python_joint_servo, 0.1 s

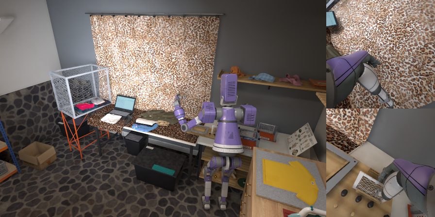R joints 104 21 -113 122 -145 96 -48, 411 -28 119, 2 5 -100, 93 -37 0, 13, tips 16 34 123, 23 63 124, 6 63 125, -10 40 65. L joints 45 33 34 105 68 -60 61, 559 412 458, 67 -74 -2, -74 -67 0, 96, tips 15 12 123, 21 -106 124, 4 -106 125, -13 -107 122. Torso joints 434. Base. Camera -1641 557 1340, 90 4 -43, 4 -100 1
right.servo_j([1.821, 0.374, -1.977, 2.133, -2.524, 1.671, -0.831])
right.gripper.move(0.013)
right.move_thumb(0.016, 0.034, 0.123)
right.move_index(0.023, 0.063, 0.124)
right.move_middle(0.006, 0.063, 0.125)
right.move_ring(-0.010, 0.040, 0.065)
left.servo_j([0.793, 0.578, 0.598, 1.830, 1.190, -1.053, 1.057])
left.gripper.move(0.096)
left.move_thumb(0.015, 0.012, 0.123)
left.move_index(0.021, -0.106, 0.124)
left.move_middle(0.004, -0.106, 0.125)
left.move_ring(-0.013, -0.107, 0.122)
torso.move(0.434)
base.move(0.000, 0.000, 0.000)

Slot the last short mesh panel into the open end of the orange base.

right.gripper.move(0.022)
right.move_thumb(0.015, 0.029, 0.124)
right.move_index(0.024, 0.065, 0.125)
right.move_middle(0.006, 0.065, 0.126)
right.move_ring(-0.010, 0.040, 0.066)
